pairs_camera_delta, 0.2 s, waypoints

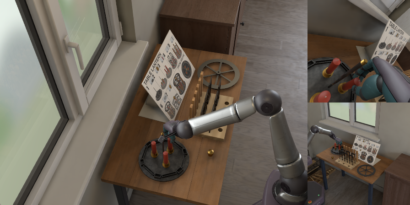R 77 169 1820, 4 63 78, -45 -68 57, 13, tips 15 30 125, 25 59 126, 6 58 126, -10 43 56, -22 42 51. Base. Camera 1631, -5 -64 -77

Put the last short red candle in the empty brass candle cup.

position x=+0 y=+4 z=+3 rotation rx=+0.0 ry=+0.0 rz=-0.1 grip=-13 thumb thumb_x=+4 thumb_y=+15 thumb_z=-4 index index_x=-3 index_y=-14 index_z=-5 middle middle_x=+0 middle_y=-3 middle_z=-2 ring ring_x=+0 ring_y=+0 ring_z=+0 little little_x=+0 little_y=+0 little_z=+0 | base forward=+0 left=+0 turn_left=+0.0
